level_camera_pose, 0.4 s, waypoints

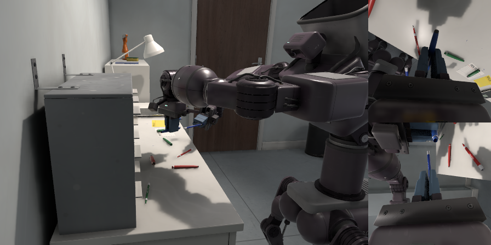R 62 284 1024, -44 9 -89, -18 96 19, 5. L -38 291 967, -1 100 0, -68 0 74, 10. Camera 392, 1 27 96, 100 -2 0
R516571506456509411482596519005 L491573492499600500432500574010

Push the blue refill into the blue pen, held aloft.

R511569502456509411482596519000 L488569475499600499432500573000
